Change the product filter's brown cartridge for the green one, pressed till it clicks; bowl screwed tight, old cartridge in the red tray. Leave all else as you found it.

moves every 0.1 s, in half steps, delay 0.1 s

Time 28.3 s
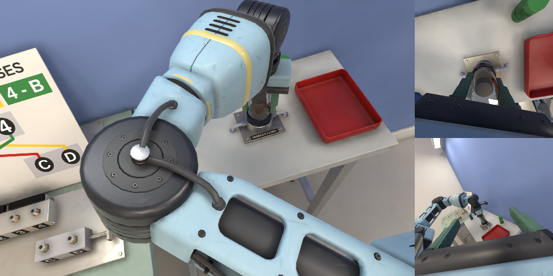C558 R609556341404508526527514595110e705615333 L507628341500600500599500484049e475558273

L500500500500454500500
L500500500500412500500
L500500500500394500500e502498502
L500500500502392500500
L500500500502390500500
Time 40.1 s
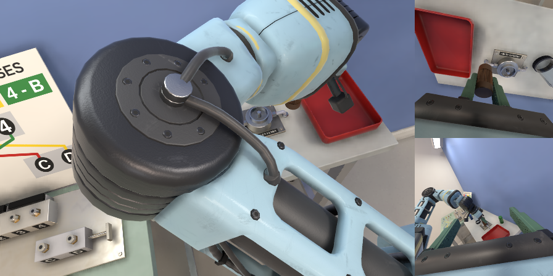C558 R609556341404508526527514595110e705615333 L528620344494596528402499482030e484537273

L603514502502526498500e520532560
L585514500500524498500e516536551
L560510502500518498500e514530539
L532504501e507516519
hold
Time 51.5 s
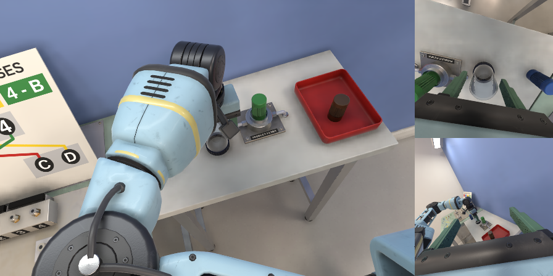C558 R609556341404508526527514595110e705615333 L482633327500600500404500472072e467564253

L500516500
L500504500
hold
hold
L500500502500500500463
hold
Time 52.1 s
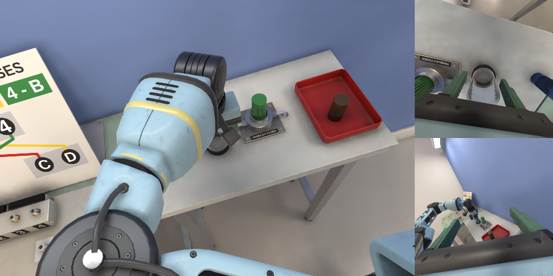C558 R609556341404508526527514595110e705615333 L482637327500600500404500472072e467565253

L500500500
hold
hold
hold
L500484500500496500490
L500458500500486500490e499498494
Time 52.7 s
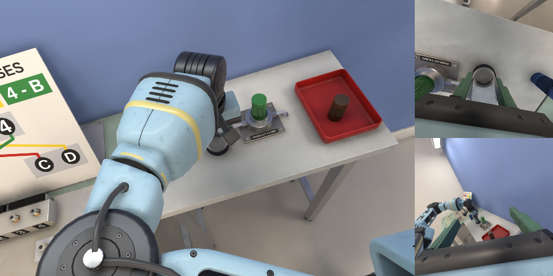C558 R609556341404508526527514595110e705615333 L482637327500600500404500472049e467565253

L500430500500476500490
L500408498500470500500
L506400501500466500500
L515406509500464500500
L530428517498464500500
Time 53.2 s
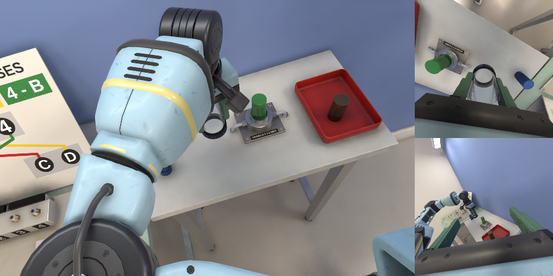C558 R609556341404508526527514595110e705615333 L483615328500600501414500448049e467561252

L550452529498464500500
L568474540500464500500
L583492547502464500500e526472561
L582504544500470500500e526480559
L565506537500476498500
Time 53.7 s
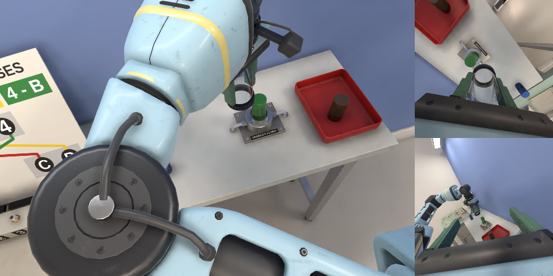C558 R609556341404508526527514595110e705615333 L500606337499600500437499423049e473551263

L540502525502484498500
L517500509
hold
hold
L500500500
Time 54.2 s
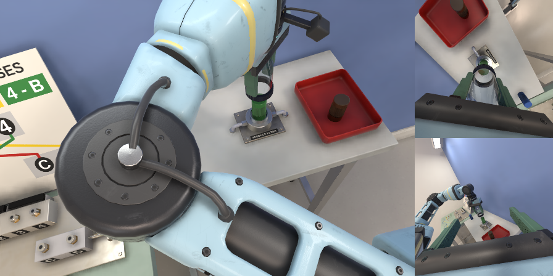C558 R609556341404508526527514595110e705615333 L507606341500600500444500417049e477548270

L500512500
L500532500
L500552500
L500566500
L500562500
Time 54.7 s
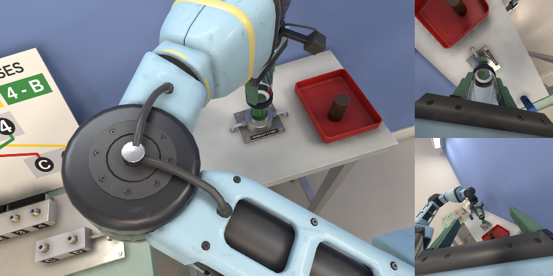C558 R609556341404508526527514595110e705615333 L508615341500600500444500417049e476550271

L500552500
L502538500
L500526500e497516506
L500518500
L500516500
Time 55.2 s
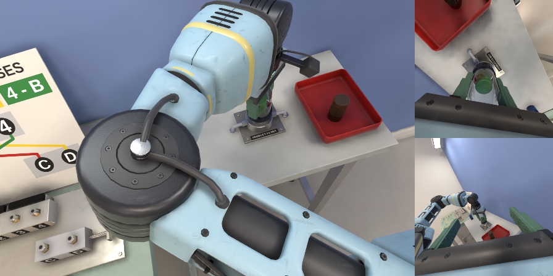C558 R609556341404508526527514595110e705615333 L508626341500600500444500417049e475555273

L500512500
hold
hold
L500504500500544500500
L500504500500588500500
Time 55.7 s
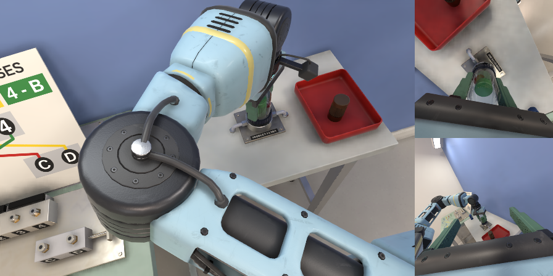C558 R609556341404508526527514595110e705615333 L507628341500600500441500419049e475556273

L500504500498606500500
L498504500498608500500e496514499
L498504500498608502500
L498504500500608502500
L498504500500608502500
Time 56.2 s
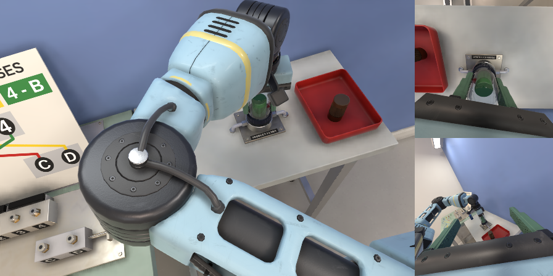C558 R609556341404508526527514595110e705615333 L507628341501600501400501505049e474558273

L498504500500608502500e498512502
L498504500500606502500
L498504500499606504500
L500504502499608504500
L500504502499608504500e499510504
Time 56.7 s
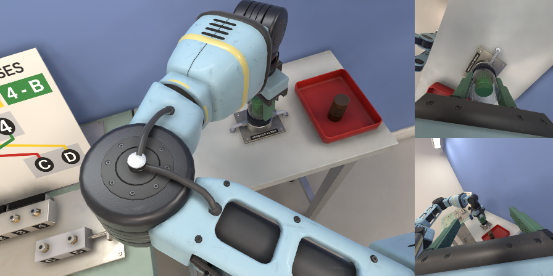C558 R609556341404508526527514595110e705615333 L507628341501600500450501587049e474560272

L500504502501608504500
L500504502501608504500
L500504502502608502500
L500504500502608502500e498508500
L500504500502608502500
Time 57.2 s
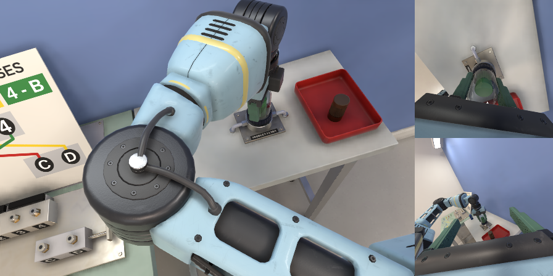C558 R609556341404508526527514595110e705615333 L507628341501600499547500589049e474561273

L500504500504608503500
L500504500504608503500
L500504500504608503500e498510500
L500504500504608501500
L500504500504600501500
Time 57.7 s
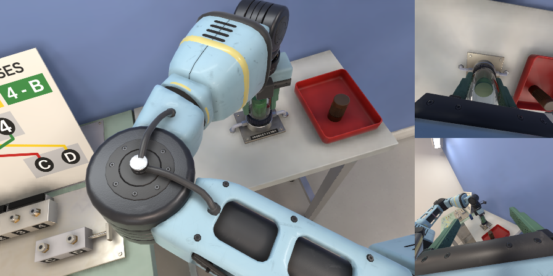C558 R609556341404508526527514595110e705615333 L507628342500600499600500508049e474562273

L500504500504564501500
hold
hold
hold
L500504500502500500510
hold
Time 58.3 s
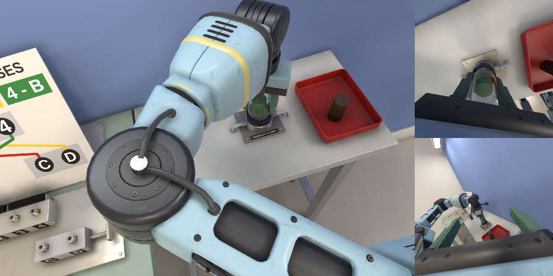C558 R609556341404508526527514595110e705615333 L507628342500600499596499470049e474563273

hold
hold
L500498500502476500500
L500498500502432500500e498502498
L500500500500402500500
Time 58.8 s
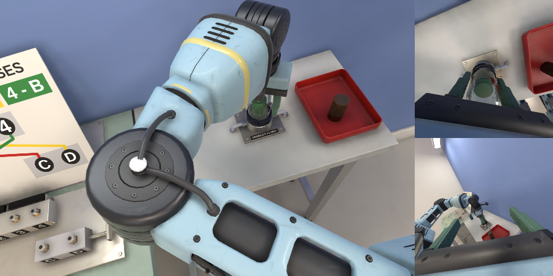C558 R609556341404508526527514595110e705615333 L507629342500600500597500477059e474563273

L498500500500392498500
L500498500502390500500e499496496
L500500500500390500500
L500502500500392498500
L500500500500392500500
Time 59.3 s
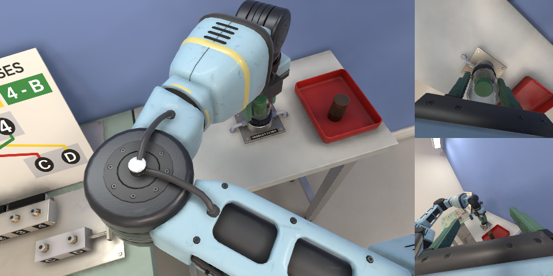C558 R609556341404508526527514595110e705615333 L507629341500600500572500569059e474562273

L500500500500390500500e502498502
L500498500500390500500
L500500500500390500500
L500498500502390500500
L500500500500390498500e500500500
